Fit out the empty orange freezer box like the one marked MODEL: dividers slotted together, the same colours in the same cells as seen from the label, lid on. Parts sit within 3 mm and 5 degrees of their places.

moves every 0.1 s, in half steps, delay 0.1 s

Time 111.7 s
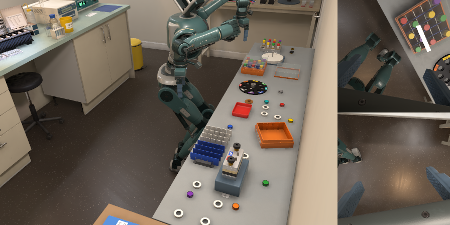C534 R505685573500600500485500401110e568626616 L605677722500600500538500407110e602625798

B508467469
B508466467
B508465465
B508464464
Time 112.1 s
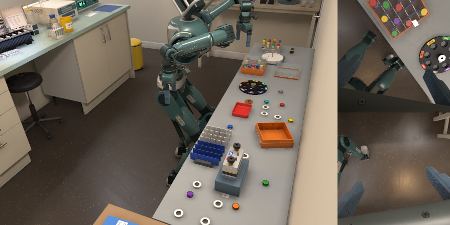C534 R491685560500600500475500403110e558626597 L605677699500600500528500404110e610625774

B508462464
B508461463
B509461462
B509461462
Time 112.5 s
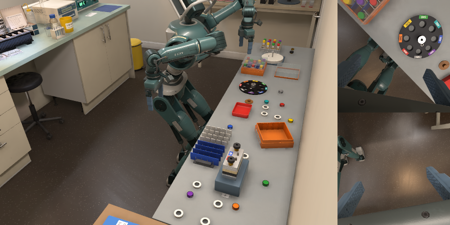C534 R474685547500600500464500407110e544626576 L603677672500600500518500402110e615625746

B509460461
B509460461
B509460461
B509460461
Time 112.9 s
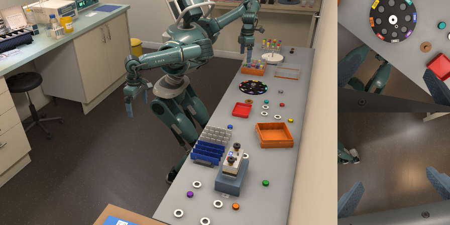C534 R454685535500600500454500411110e527626555 L597677644500600500506500400110e618625716

B509460461
B508461462
B508462463
B508462463
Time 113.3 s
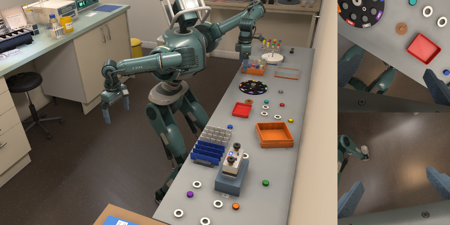C534 R433685526500600500443500418110e508626537 L587677617500600500494500400110e617625686

B509463464
B508464465
B508465466
B508467468
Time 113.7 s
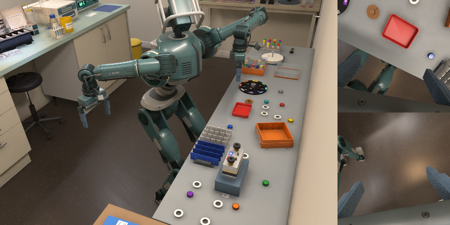C534 R412685520500600500434500424110e488626522 L576677593500600500483500402110e613625658

B507469470
B507470471
B507471472
B506473474
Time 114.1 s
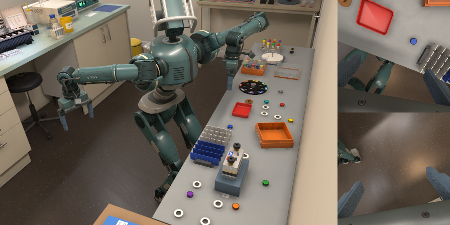C534 R394685516500600500428500431110e470626511 L564677573500600500473500404110e607625635

B505476476
B505478478
B505480480
B505481482
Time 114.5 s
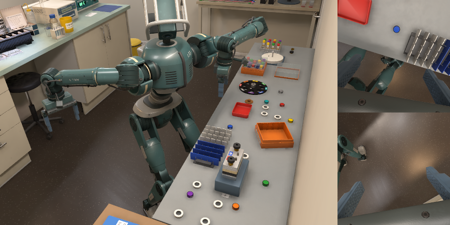C534 R379685515500600500423500437110e455626504 L553677559500600500466500406110e601625617

B504484484
B503486487
B503489489
B502491491
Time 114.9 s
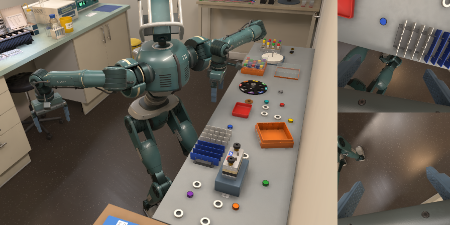C534 R369685514500600500420500441110e444626500 L545677550500600500462500408110e596625605

B502494494
B501497497
hold
hold
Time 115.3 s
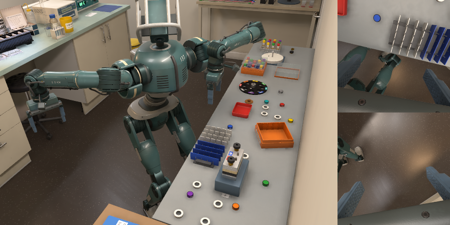C534 R366685514500600500418500442110e440626498 L542677546500600500460500408110e594625601

hold
hold
L500508500500500500460
L500520500500500500460
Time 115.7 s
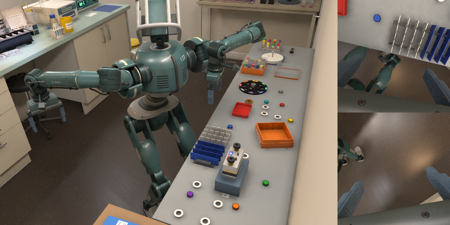C534 R366685514500600500418500442110e440626498 L542677546500600500460500408110e594625601

L500536500500500500460
L500552500500500500460
L501566501500502500460
L501574501500502500460
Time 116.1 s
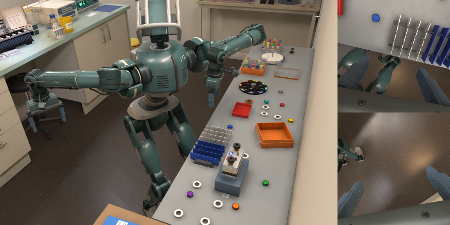C534 R366685514500600500418500442110e440626498 L542685546500600500460500408079e595629600

L500576500500500500460
L500574500500500500461e504526487
L500566500
L500556500
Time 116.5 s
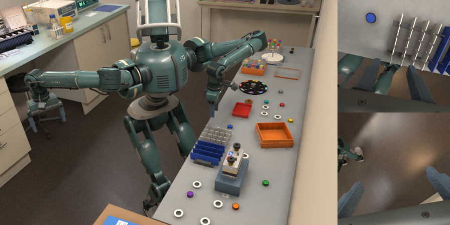C534 R366685514500600500418500442110e440626498 L543701546500600500459500409043e597635597

L500538500
L500522500
L500510500
hold
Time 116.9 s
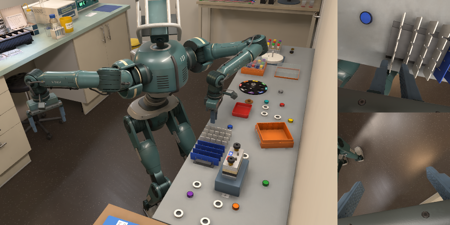C534 R366685514500600500418500442110e440626498 L543710546500600500459500409022e598640595

hold
L500506500
L500514500
L501526501499502501500
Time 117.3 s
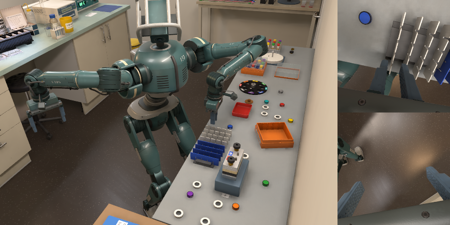C534 R366685514500600500418500442110e440626498 L543712546500600500459500409022e598640595

L501534501
L500536500
L500534500
L500526500
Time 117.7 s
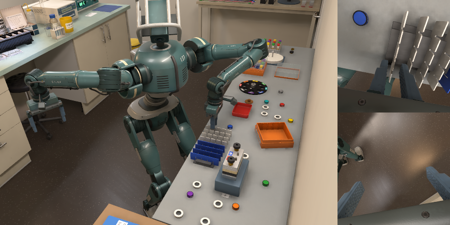C534 R366685514500600500418500442110e440626498 L543719546499600499458499409022e598644594

L500514500
L500506500
hold
hold
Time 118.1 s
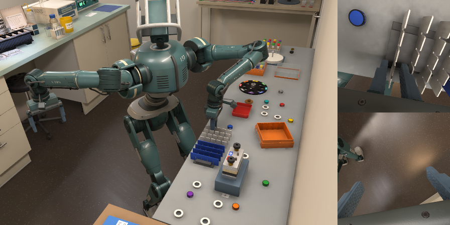C534 R366685514500600500418500442110e440626498 L543722546499600499458499409022e598646593

L500500500500500500478
hold
hold
hold
hold
